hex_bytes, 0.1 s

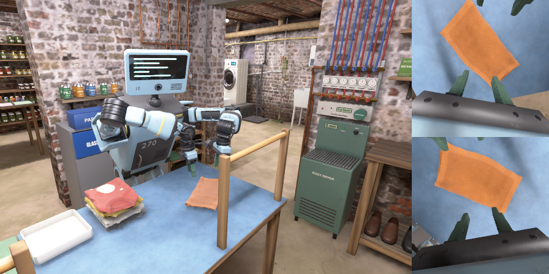R -64 525 1032, 12 99 5, 36 0 -93, 51. L 67 522 1083, -13 99 -5, -36 0 93, 51. Base. Camera 1478, 0 32 95, 100 -1 0

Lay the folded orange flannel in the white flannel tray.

8167DD8447E77FF8B28908147DB8437F48008B488B800800800
